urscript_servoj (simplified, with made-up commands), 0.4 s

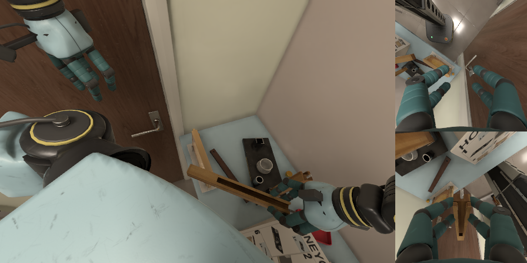R joints 92 57 -96 140 99 -65 -119, 282 -67 1184, -13 39 -91, -95 -33 0, 20, tips 18 -17 130, 19 20 131, -19 19 131, -19 -18 131. L joints 74 140 -34 138 -46 108 108, 168 390 1375, 0 0 -100, -11 99 0, 41, tips 19 29 131, 19 -29 131, -19 -29 131, -19 29 131. Torso joints 916. Base. Camera 105 47 1603, 42 35 -84, 65 -76 0
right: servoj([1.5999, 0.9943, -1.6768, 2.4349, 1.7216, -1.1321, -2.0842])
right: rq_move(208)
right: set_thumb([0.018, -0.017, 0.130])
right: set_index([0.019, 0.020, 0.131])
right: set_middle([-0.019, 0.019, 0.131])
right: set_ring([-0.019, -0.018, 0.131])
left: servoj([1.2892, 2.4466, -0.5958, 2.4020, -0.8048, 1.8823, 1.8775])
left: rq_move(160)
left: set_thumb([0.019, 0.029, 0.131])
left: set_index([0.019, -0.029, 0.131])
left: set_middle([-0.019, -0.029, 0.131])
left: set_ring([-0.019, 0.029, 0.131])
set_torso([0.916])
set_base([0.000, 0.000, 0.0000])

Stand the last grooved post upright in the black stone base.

right: servoj([1.5980, 1.0021, -1.6759, 2.4367, 1.7243, -1.1283, -2.0914])
right: rq_move(242)
right: set_thumb([0.018, 0.011, 0.115])
right: set_index([0.019, -0.024, 0.100])
right: set_middle([-0.019, -0.027, 0.098])
right: set_ring([-0.019, 0.025, 0.101])
left: servoj([1.2873, 2.4458, -0.5922, 2.4035, -0.8030, 1.8822, 1.8805])
left: rq_move(161)
set_base([-0.006, 0.001, 0.1728])
